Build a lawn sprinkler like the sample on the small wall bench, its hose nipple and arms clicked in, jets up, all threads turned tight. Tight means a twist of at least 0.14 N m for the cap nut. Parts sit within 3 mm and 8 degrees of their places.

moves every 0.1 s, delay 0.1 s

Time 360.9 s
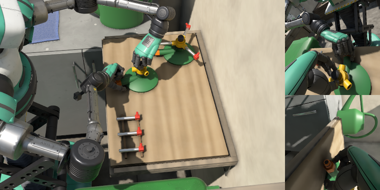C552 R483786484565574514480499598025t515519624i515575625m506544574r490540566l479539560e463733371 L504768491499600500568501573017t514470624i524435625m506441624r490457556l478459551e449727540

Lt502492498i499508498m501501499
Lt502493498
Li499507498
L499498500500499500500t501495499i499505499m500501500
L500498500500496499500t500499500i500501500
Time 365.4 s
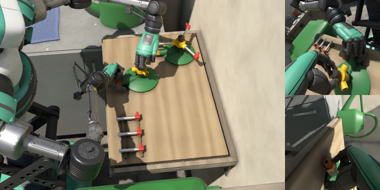C552 R483786484565574514480499598025t515519624i515575625m506544574r490540566l479539560e463733371 L504768492499600500544500590015t515467623i524433625m506440624r490460559l479460553e444729546

L499498500501511500500t501487496i499509498m500504498
Lt500491497i499508498m500503499r499499499l500499499
L499499501t500493498i499506498m501501499
Lr499499499
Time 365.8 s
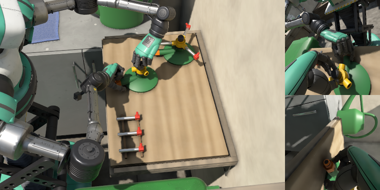C552 R483786484565574514480499598025t515519624i515575625m506544574r490540566l479539560e463733371 L504768492499600500568501573016t515468624i524433625m506440624r490459557l479459551e449728539

Lt501492498i499507498m500503499r500498499
R500500500500498500500t501502500i500501500 Li499506499m500503499r500499500
R498500502499490500500t501505500 L499498500500497499500t500497500i500502500m500501500
R497501503499482501500 L499497500500493499500t500501500i500499500m500499500r500501500e494496509
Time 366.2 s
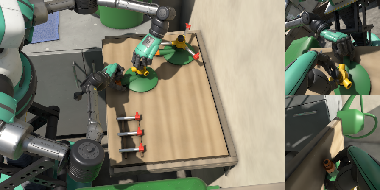C552 R484786484565574515479499598025t515519624i515575625m506544574r490540566l479539560e463733371 L504768492499600500568500573017t515468624i524433625m506439624r490457556l478459551e449728539

R498500502500486501500t500504500 L499498501500484499500t500501500i500499500m500498500r500501500
R500499501500495500500t500503500 L500499502500473500500t500502500i500498500m500498500
Rt500503500 L500500502499458500500t500502500i500497500m500497500
Rt500503500 L499500503499447500500t500507500i500494500m500493500r500501502l500501501
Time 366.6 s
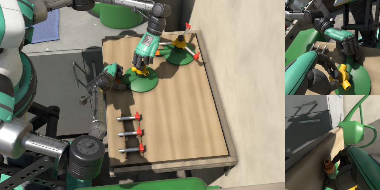C552 R483786486562575525462499593020t515525624i515576625m506544574r490540566l479539560e465727370 L504767492500600501548499588021t515470624i524431625m506437625r490458556l478459551e445728545

Rt500503500 L498499504500442500500t500507500m500493500e458496538
Rt500503500 L498499503500441500500i500499500m500494500r500501506l501502505e459491533
Rt500503500 L498499502499444499500i500502500r500501504l501501504
Rt500501500i500497500 L498500501499449499500
